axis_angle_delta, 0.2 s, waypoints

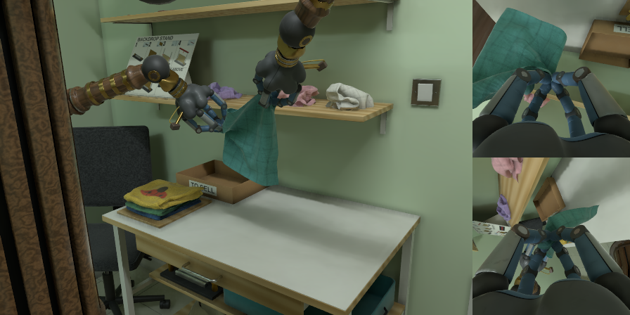R 624 -90 451, 48 57 -66, -84 10 -53, 3, tips 0 -13 174, 10 -2 172, -1 10 173, -10 0 173. L 641 116 352, 66 -30 -69, -41 63 -66, 3, tips 0 14 175, 11 -1 172, 0 -9 172, -8 3 172. Base. Camera -357 -725 617, 76 59 -28, 61 -79 -4

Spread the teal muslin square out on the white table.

right position: 0.1 0.1 0.7; rotation: -0.98 0.19 0.00 0.7; gripper: 0.0; thumb: 0.0 1.3 -0.8; index: -1.9 0.2 -1.3; middle: 0.1 -2.0 -1.3; ring: 2.1 0.0 -1.4
left position: -0.2 0.0 -0.2; rotation: 0.68 -0.28 -0.68 1.5; gripper: 0.0; thumb: 0.0 -0.7 -0.4; index: -1.0 0.1 -0.5; middle: 0.0 0.9 -0.5; ring: 0.7 -0.3 -0.4
base: 0.0 0.0 0.0
